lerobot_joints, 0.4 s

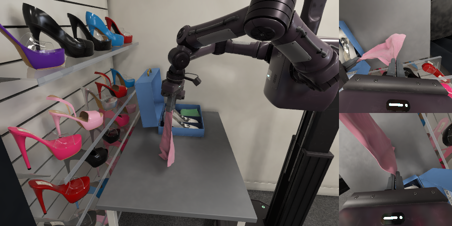R joints 95 20 -102 74 -67 11 76, 584 -37 208, 8 23 -97, 94 -33 0, 2. L joints 126 31 -126 95 -64 22 -44, 559 164 311, 15 -5 -99, 28 96 0, 2. Torso joints 808. Base. Camera 436 890 629, 15 -90 -42, -98 -18 2
{"right_j1.pos": 94.6, "right_j2.pos": 19.8, "right_j3.pos": -102.2, "right_j4.pos": 74.1, "right_j5.pos": -67.0, "right_j6.pos": 10.6, "right_j7.pos": 75.8, "right_grip.pos": 2, "left_j1.pos": 125.6, "left_j2.pos": 30.6, "left_j3.pos": -125.9, "left_j4.pos": 94.6, "left_j5.pos": -64.1, "left_j6.pos": 22.2, "left_j7.pos": -44.2, "left_grip.pos": 2, "t1.pos": 808.2, "forward.pos": 0.0, "left.pos": 0.0, "turn_left.pos": 0.0}

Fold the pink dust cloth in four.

{"right_j1.pos": 104.3, "right_j2.pos": 9.0, "right_j3.pos": -111.3, "right_j4.pos": 62.5, "right_j5.pos": -75.0, "right_j6.pos": 22.2, "right_j7.pos": 71.5, "right_grip.pos": 0, "left_j1.pos": 124.2, "left_j2.pos": 35.9, "left_j3.pos": -125.3, "left_j4.pos": 96.0, "left_j5.pos": -61.2, "left_j6.pos": 20.2, "left_j7.pos": -62.9, "left_grip.pos": 0, "t1.pos": 808.4, "forward.pos": 0.1, "left.pos": 0.0, "turn_left.pos": 0.0}
